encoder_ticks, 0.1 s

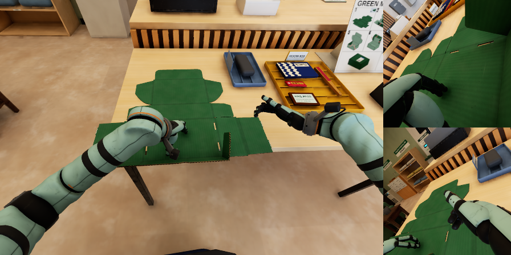R joints 10 58 4 111 122 -54 58, 485 -260 899, -3 97 -22, 96 -3 -27, 0, tips 54 81 67, 19 68 88, 4 70 94. L joints 54 22 -42 106 60 -98 57, 504 -23 797, 1 0 -100, -79 62 -1, 81, tips 13 11 103, 18 -88 105, 3 -90 105. Torso joints 168. Base. Head -8 39. Camera 193 -14 1274, 60 -11 -79, -14 -99 3
2165,2711,2097,3308,3439,1430,2712,0,54,81,67,19,68,88,4,70,94,2666,2297,1567,3251,2727,938,2698,81,13,11,103,18,-88,105,3,-90,105,168,0,0,2048,1957,2497

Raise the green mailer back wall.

2292,2739,2034,3179,3558,1339,2753,0,54,81,67,19,67,88,4,71,94,2640,2300,1548,3277,2658,966,2693,81,13,11,103,18,-89,105,3,-90,105,168,0,0,2048,1958,2496
